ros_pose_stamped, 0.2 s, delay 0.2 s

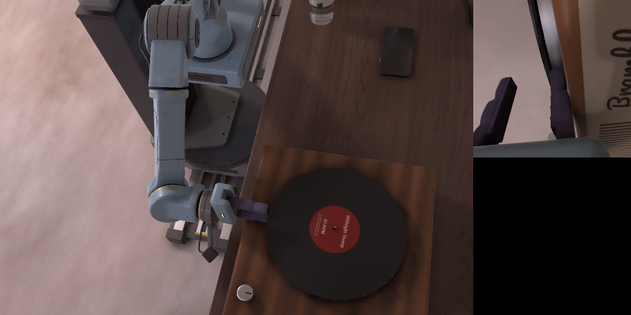R 386 -602 100, 100 -1 0, 0 0 -100, 38. Camera 529 -875 896, -24 42 -87, 96 24 -15
pose: {position: {x: 0.3863, y: -0.6015, z: 0.0996}, orientation: {x: -0.499, y: 0.502, z: -0.503, w: 0.496}}
gripper: {position: 0.0378}

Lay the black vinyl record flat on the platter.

pose: {position: {x: 0.3412, y: -0.6015, z: 0.1095}, orientation: {x: -0.500, y: 0.501, z: -0.502, w: 0.497}}
gripper: {position: 0.0543}
